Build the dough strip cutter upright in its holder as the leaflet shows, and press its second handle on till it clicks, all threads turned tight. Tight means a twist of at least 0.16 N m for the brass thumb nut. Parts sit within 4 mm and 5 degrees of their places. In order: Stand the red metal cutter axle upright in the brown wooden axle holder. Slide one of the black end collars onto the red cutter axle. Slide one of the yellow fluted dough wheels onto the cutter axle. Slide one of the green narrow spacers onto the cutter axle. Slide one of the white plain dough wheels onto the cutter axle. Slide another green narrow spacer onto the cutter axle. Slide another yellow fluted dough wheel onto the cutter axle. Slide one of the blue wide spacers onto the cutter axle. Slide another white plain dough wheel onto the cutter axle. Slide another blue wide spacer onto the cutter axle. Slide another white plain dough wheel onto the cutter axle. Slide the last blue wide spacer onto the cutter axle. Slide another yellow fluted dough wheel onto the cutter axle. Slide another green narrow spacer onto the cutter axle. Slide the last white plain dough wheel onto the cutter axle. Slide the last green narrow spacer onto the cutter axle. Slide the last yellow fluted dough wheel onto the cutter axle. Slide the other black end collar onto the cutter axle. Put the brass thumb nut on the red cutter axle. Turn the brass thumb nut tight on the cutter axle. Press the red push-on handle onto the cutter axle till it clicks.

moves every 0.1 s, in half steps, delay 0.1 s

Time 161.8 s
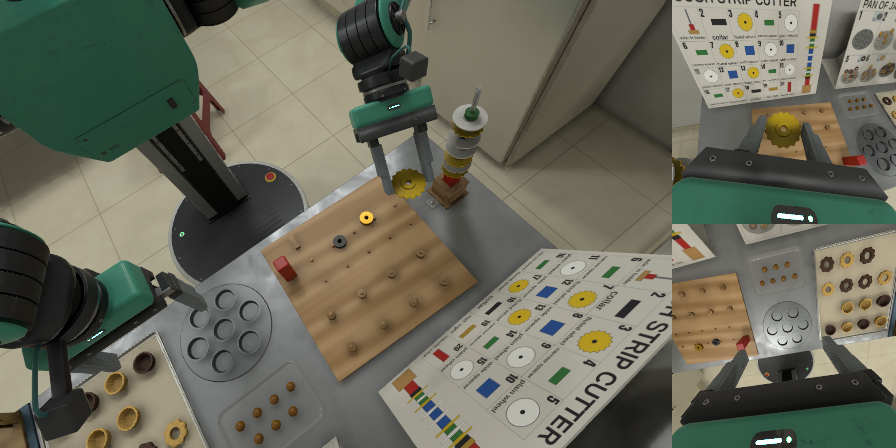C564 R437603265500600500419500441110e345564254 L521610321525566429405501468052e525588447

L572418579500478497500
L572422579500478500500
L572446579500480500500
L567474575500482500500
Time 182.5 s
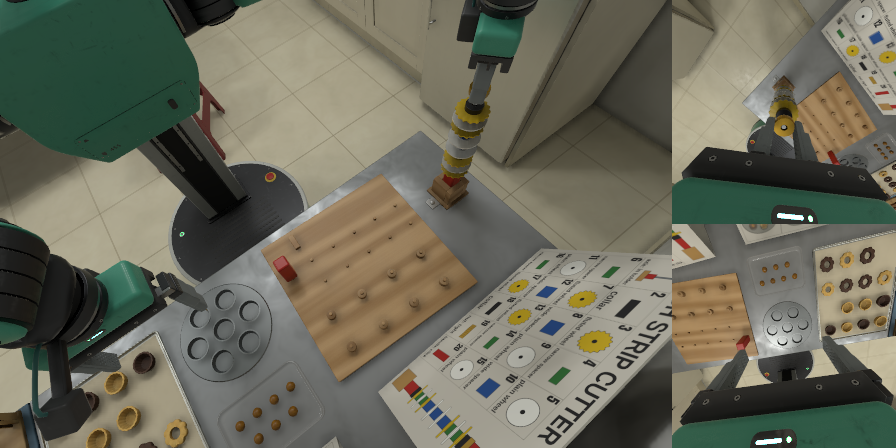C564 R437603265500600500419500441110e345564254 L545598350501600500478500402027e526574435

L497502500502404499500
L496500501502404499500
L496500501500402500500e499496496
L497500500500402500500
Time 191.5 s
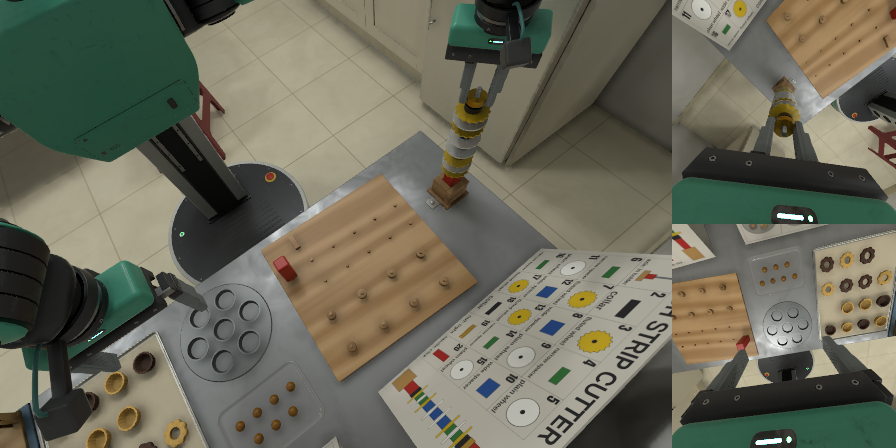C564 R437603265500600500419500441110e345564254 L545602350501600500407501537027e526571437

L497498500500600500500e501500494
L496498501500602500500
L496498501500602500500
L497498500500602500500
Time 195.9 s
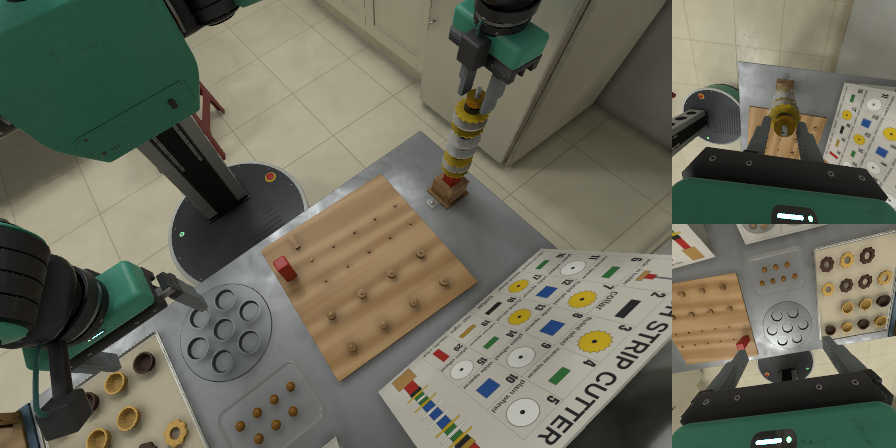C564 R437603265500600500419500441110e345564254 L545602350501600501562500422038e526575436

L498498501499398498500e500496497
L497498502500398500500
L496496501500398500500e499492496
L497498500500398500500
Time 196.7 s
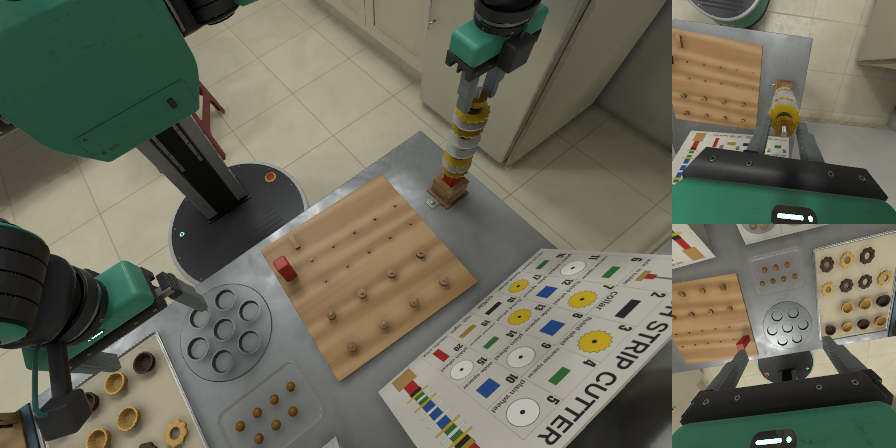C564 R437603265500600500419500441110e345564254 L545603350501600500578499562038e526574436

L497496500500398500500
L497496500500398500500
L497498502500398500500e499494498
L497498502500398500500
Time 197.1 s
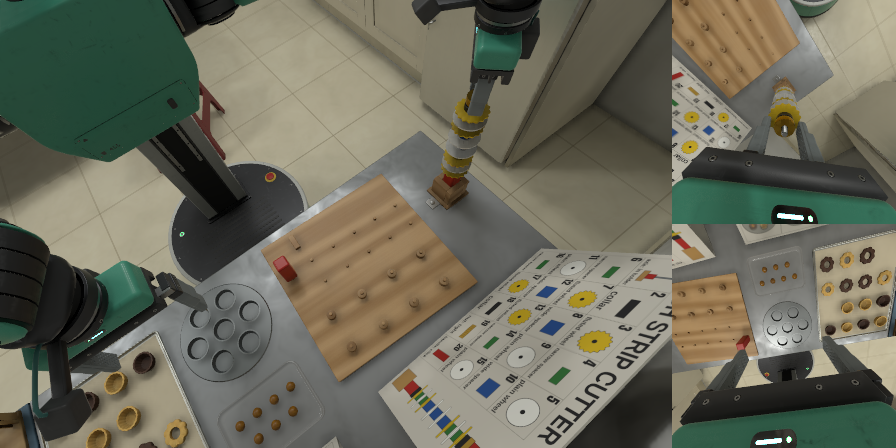C564 R437603265500600500419500441110e345564254 L545603349501600500511500599038e526573436

L496496501499398498500
L497498500499398498500
L497498500500398500500e499492496
L498498501500398500500
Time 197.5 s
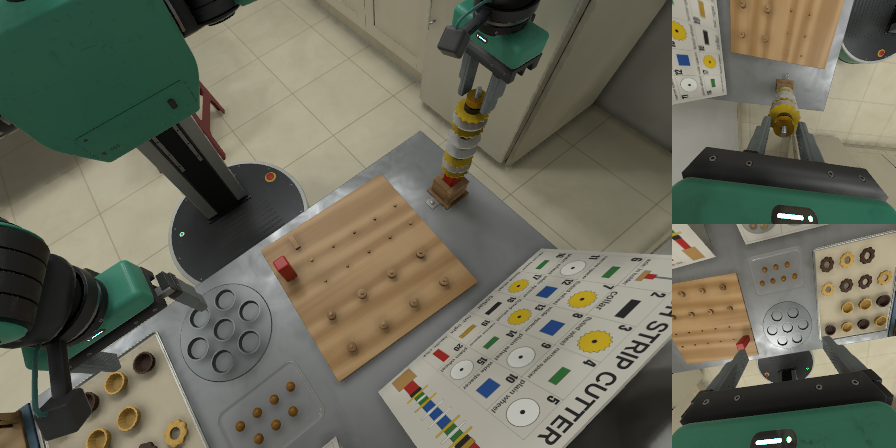C564 R437603265500600500419500441110e345564254 L545603350501600500437501578038e526573437

L497496500500400500500
L496498501500422500500
L496498501500462500500
hold
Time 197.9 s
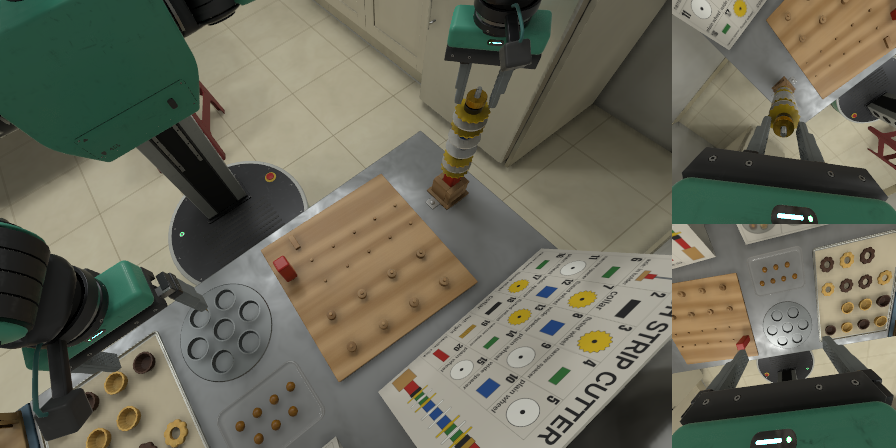C564 R437603265500600500419500441110e345564254 L545603349501600500403501525038e526572437

L498496501
L498496501499502498462
hold
L496498501500500500500
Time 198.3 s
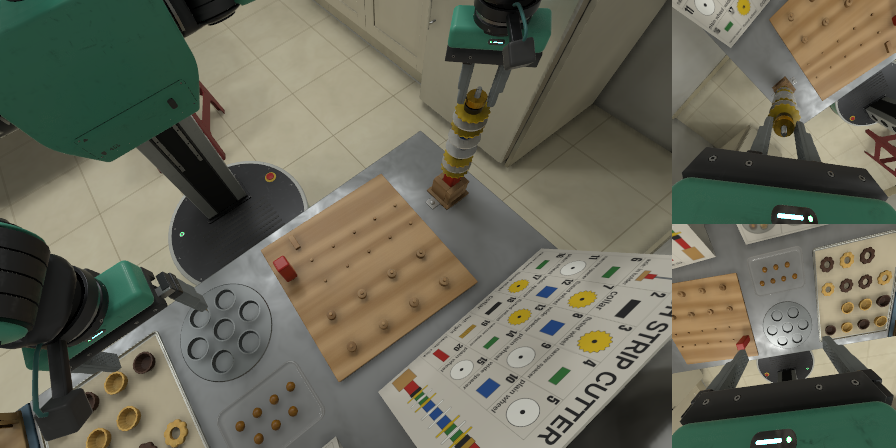C564 R437603265500600500419500441110e345564254 L545602350501600500403501524027e526572437

hold
hold
hold
L497498500500544500500e499494496
L497498500500588500500
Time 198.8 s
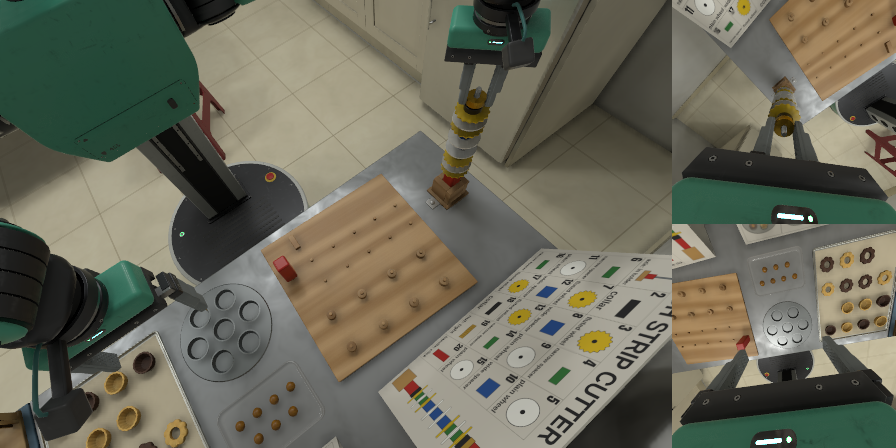C564 R437603265500600500419500441110e345564254 L545602350501600500404501528027e526572437

L497498502500602500500
L497498502500602500500
L497498500500602500500e501500492
L497498500500602500500
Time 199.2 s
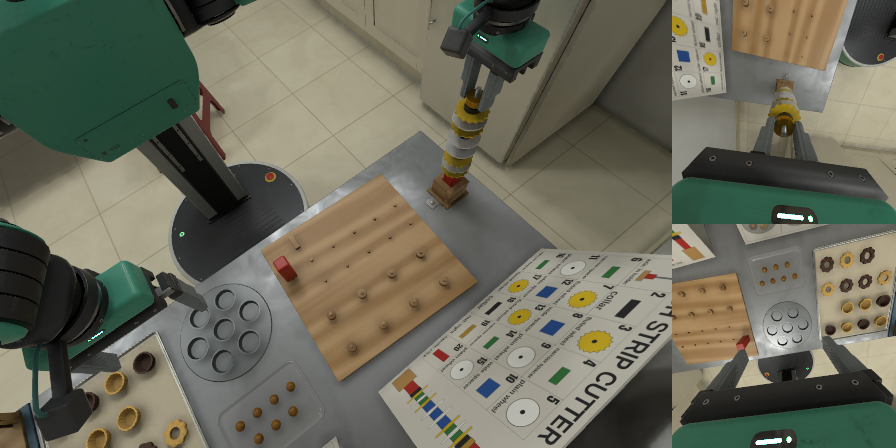C564 R437603265500600500419500441110e345564254 L545602350501600500451501587027e526573437

L496498501500602500500
L496498501500604500500
L497498500500602500500e501500494
L497498500500602500500
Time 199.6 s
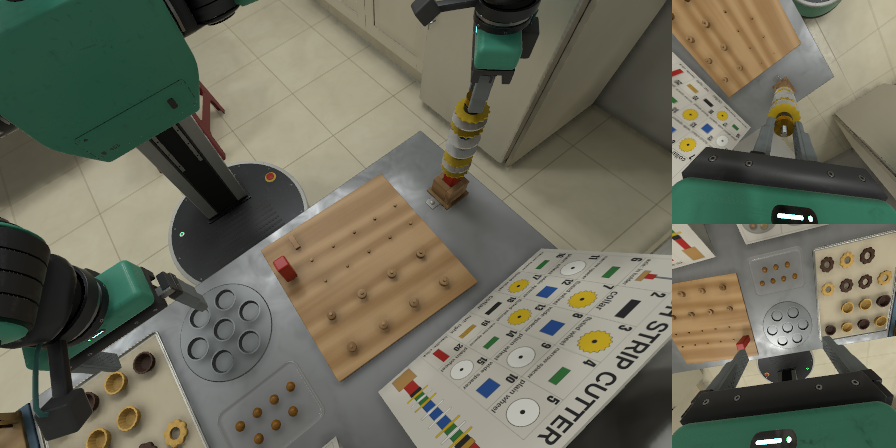C564 R437603265500600500419500441110e345564254 L545603349501600500528500596027e526573436

L496498501500602500500
L497498502500602500500
L498498501500602500500e500502497
L497498500500602500500
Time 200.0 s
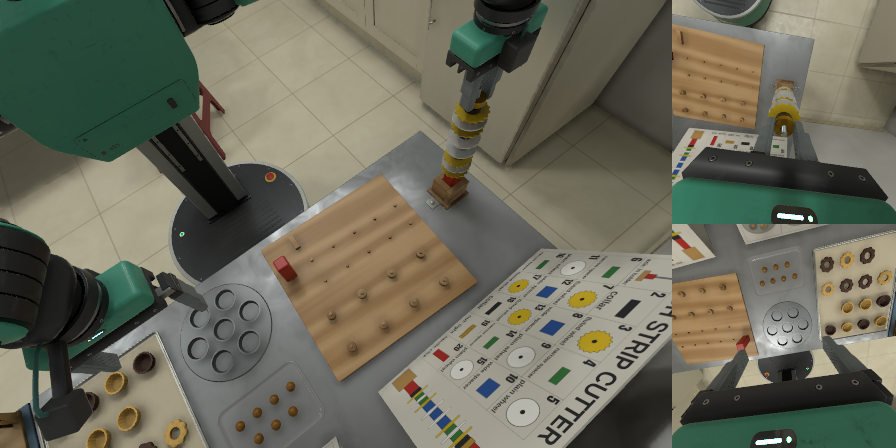C564 R437603265500600500419500441110e345564254 L545603350501600500587499549027e526574436

L496498501500602500500
L496498501500602500500e501502494
L497498500500602500500
L497498500500602500500
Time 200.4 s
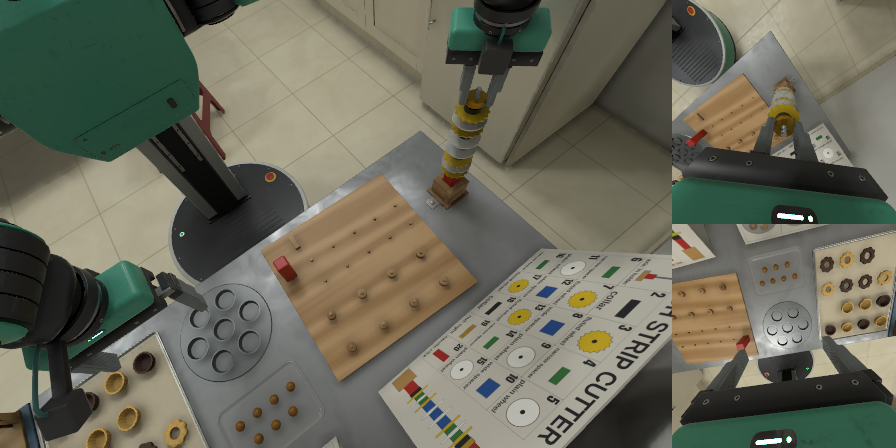C564 R437603265500600500419500441110e345564254 L545603350501600500596499473027e526575436

L496498501500602500500e501502494
L496498501500602500500
L497498502500602500500e500502497
L498498501500602500500
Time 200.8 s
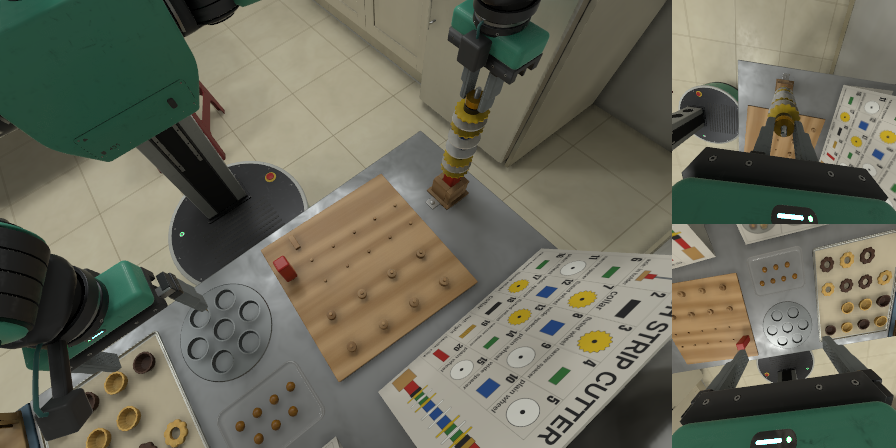C564 R437603265500600500419500441110e345564254 L545603349501600500549500413027e527575436

L497498500500602500500
L496498501500602500500e501500494
L496498501500602500500
L496498501500600500500
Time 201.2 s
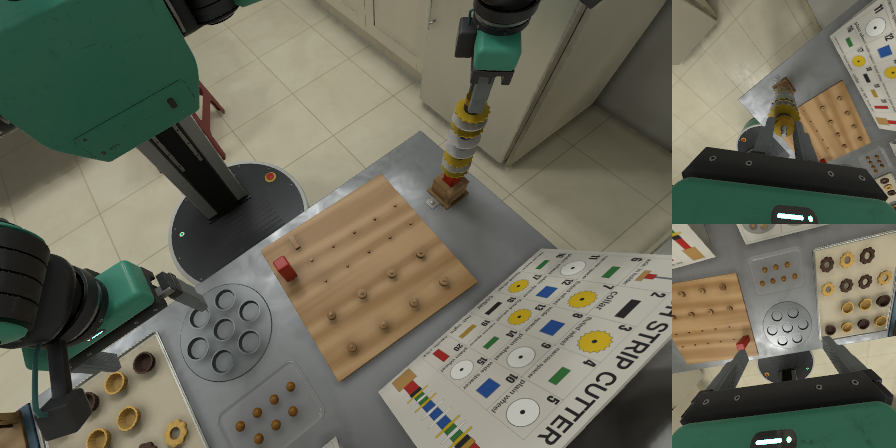C564 R437603265500600500419500441110e345564254 L545603350502600500472501404027e527576436

L498498501500602500500e501502494
L498498501500596500500
L496498501500558500500
L496498501500518500500
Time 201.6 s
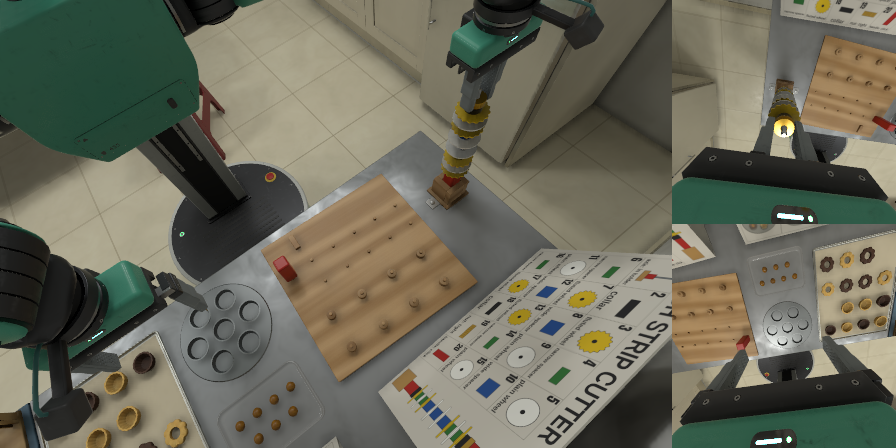C564 R437603265500600500419500441110e345564254 L545603350501600500416501446027e527576436

hold
hold
L498498501500500500511
hold
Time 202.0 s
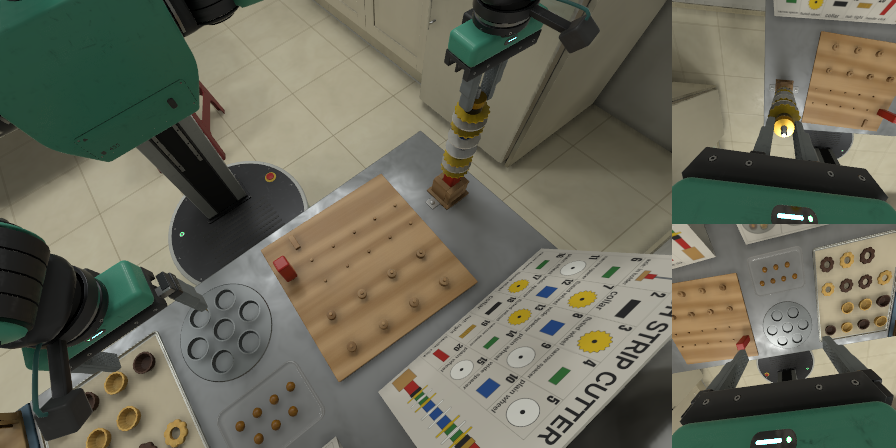C564 R437603265500600500419500441110e345564254 L545603350502600500414501448028e527577436

hold
hold
L496498501500492500500
L496498501500456500500
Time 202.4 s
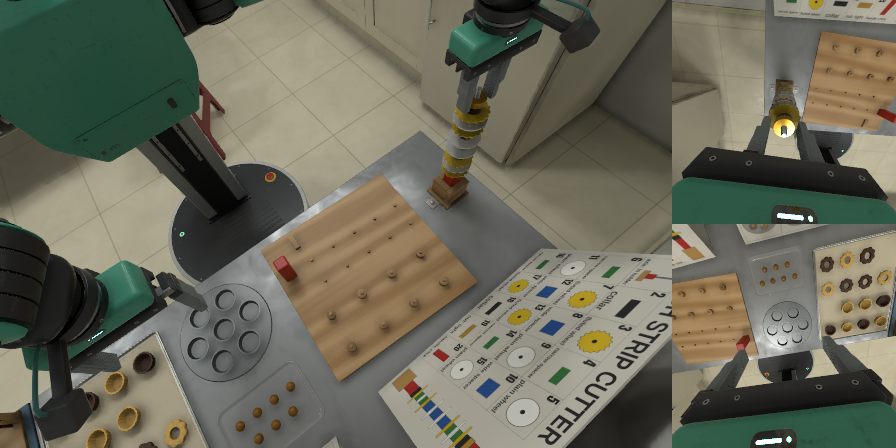C564 R437603265500600500419500441110e345564254 L545603350501600500415501448038e527577436

L497496500500418500500e499494496
L497496500500402500500
L496496501500400500500
L496498501500400500500e499492496
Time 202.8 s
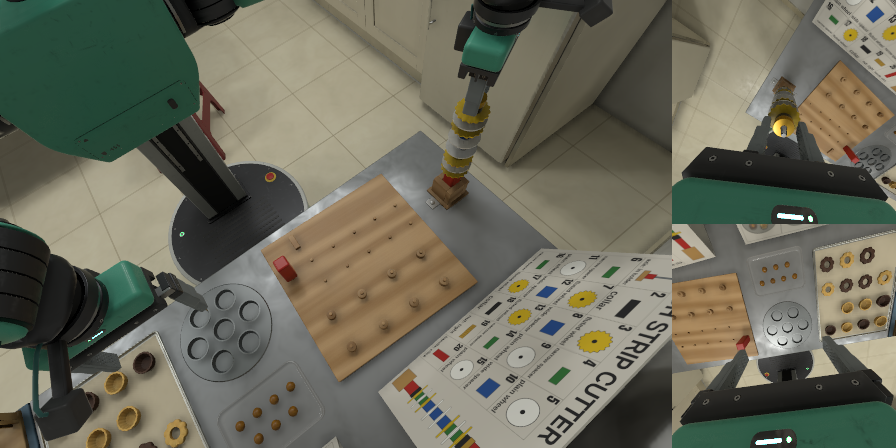C564 R437603265500600500419500441110e345564254 L545603349501600500461500408038e527576436

L498498501500398500500
L498496501500396500500
L497498500500398500500
L497498500500398500500
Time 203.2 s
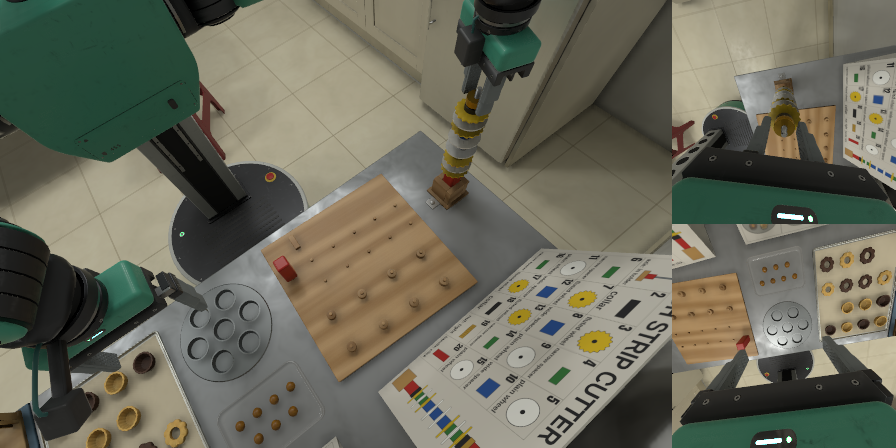C564 R437603265500600500419500441110e345564254 L545603350501600500537500407038e526575436

L496498501500400500500e499490496
L496498501502400499500
L497496502502398499500
L498496501500398500500
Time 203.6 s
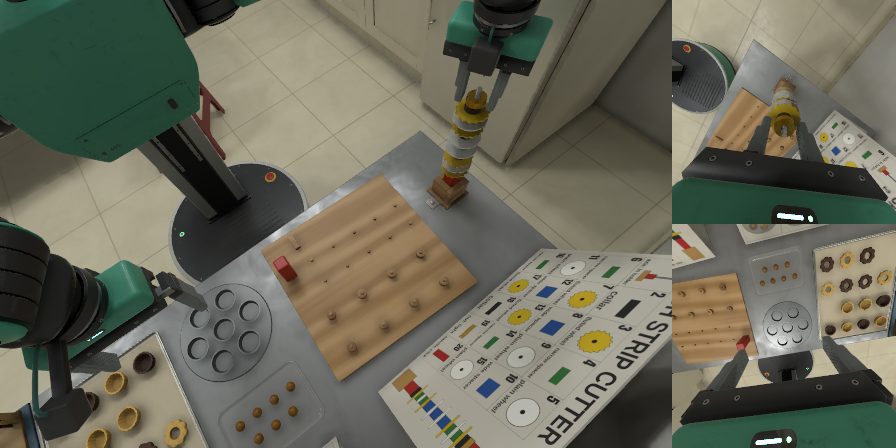C564 R437603265500600500419500441110e345564254 L545603350501600501592499460038e526574436

L498498501500398500500
L497498500500398500500e499492496
L497498500500398500500
L496496501499398498500
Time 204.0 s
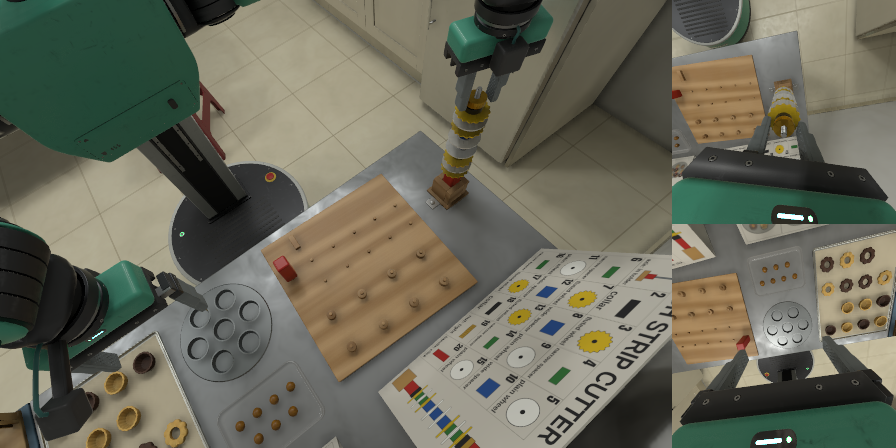C564 R437603265500600500419500441110e345564254 L545603349501600500593499536038e526574436

L496498501500398500500
L498496501500398500500e499492496
L498496501500398500500
L496496501500398500500
